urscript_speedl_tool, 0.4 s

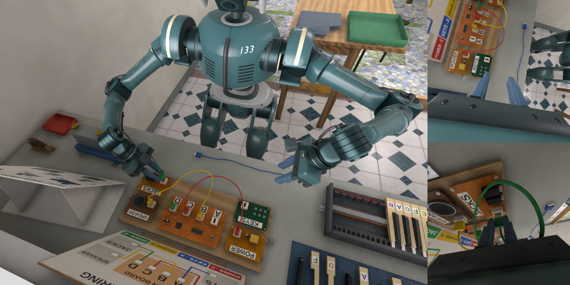R -239 706 402, 55 81 -18, 33 -1 94, 19. L 159 556 313, -46 87 18, 33 -2 94, 38. Base. Camera 770, -4 79 61, 100 5 0

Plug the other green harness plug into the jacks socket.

speedl(in_tool([0.020, 0.001, 0.028, 0.00, 0.00, 0.00]), a=5) # right
rq_move(234) # right
speedl(in_tool([0.000, 0.000, 0.000, 0.00, 0.00, 0.00]), a=5) # left
rq_move(167) # left
set_base([0.000, 0.000, 0.000])
